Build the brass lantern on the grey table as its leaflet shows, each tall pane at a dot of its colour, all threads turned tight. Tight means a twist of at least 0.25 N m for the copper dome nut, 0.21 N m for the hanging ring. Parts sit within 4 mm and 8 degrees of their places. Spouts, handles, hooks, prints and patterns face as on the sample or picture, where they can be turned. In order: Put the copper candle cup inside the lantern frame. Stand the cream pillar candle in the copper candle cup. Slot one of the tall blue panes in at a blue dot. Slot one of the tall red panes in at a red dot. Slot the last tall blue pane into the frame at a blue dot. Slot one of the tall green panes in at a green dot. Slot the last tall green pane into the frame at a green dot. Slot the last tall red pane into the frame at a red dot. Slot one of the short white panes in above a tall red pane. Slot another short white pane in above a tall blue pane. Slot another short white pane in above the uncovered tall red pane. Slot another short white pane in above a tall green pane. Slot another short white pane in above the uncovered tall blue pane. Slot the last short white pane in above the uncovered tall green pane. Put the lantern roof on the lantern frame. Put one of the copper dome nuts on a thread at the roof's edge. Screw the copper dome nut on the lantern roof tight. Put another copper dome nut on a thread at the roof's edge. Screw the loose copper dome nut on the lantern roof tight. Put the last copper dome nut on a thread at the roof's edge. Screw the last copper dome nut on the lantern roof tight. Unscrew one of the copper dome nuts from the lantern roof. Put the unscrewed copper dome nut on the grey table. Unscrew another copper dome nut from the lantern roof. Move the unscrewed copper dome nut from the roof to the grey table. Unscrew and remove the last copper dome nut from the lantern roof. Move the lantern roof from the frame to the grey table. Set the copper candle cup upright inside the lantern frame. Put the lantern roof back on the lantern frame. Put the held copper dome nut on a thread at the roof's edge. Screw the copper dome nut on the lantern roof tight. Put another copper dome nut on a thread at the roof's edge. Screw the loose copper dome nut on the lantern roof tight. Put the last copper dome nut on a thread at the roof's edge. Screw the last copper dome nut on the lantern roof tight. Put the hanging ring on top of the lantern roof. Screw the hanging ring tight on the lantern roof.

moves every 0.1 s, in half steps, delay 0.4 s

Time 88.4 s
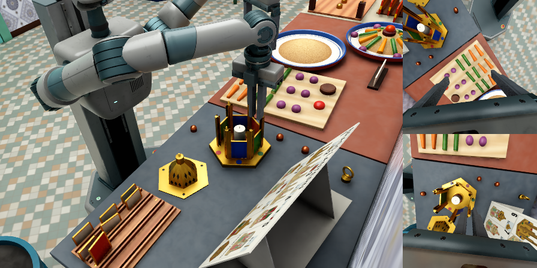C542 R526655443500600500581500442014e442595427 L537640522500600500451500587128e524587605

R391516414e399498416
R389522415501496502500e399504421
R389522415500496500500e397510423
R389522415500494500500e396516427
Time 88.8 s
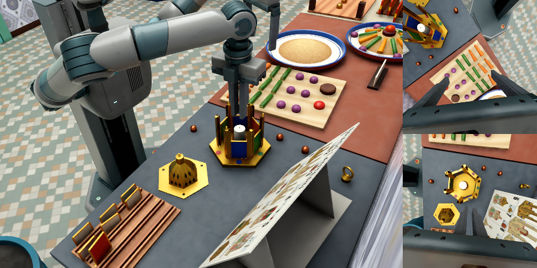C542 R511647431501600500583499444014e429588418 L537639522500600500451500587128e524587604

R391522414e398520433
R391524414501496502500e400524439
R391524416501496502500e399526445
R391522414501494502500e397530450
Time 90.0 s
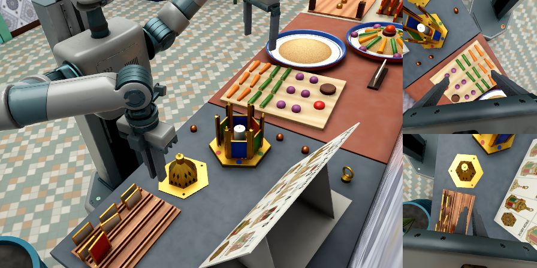C542 R458658389501600500587499450014e375596386 L537639522500600500451500587128e524587605

R394530418e414550489
R399536421500496500500e419550494
R415544435500496500500
R439546455
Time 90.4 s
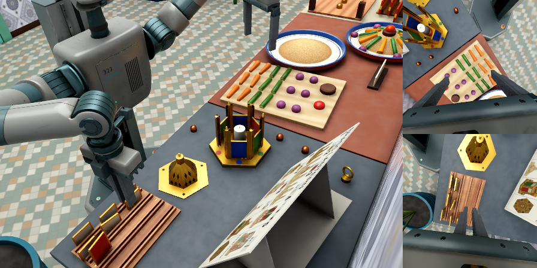C542 R441663374501600500588500453014e358603382 L537639522500600500451500587128e524587605

R466538476
hold
hold
hold
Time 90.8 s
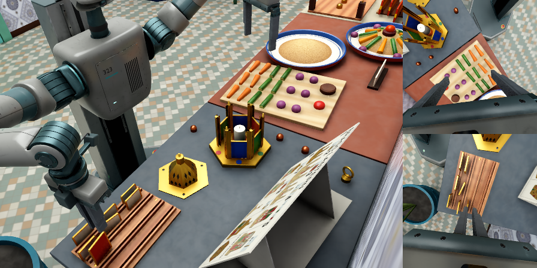C542 R425669362501600501589500455014e343612381 L537639522500600501451500587128e524587605

hold
hold
hold
R501498502
R501498504
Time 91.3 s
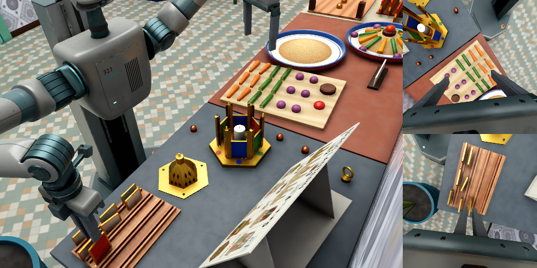C542 R422673360500600500590500456014e340615380 L537639522500600501451500587128e524587604

hold
hold
R501498502
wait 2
R498508501
R498520501
R498538499
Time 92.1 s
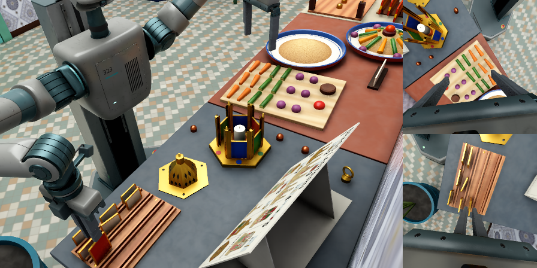C542 R423673360500600500590500456014e340615380 L537639522500600501451500587128e524587604

R498548501
R500546500
R499536502
R501522502
R499510502
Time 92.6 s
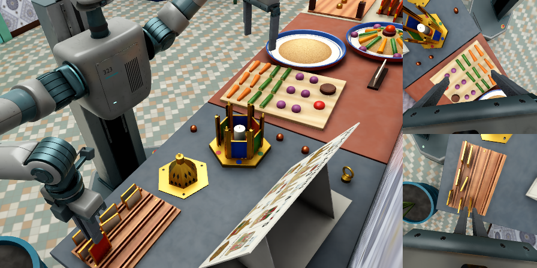C542 R422676360500600500590500456014e340617380 L537639522500600501451500587128e524587604

hold
hold
R499498502498500501486
hold
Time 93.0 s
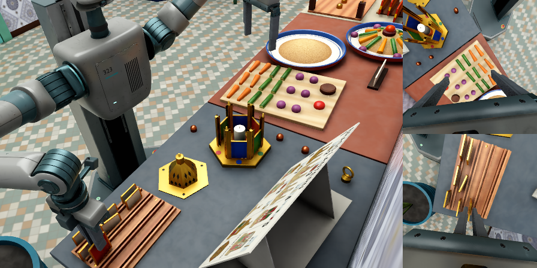C542 R423683360500600500590500456014e339620379 L537639522500600501451500587128e524587604

hold
hold
hold
hold
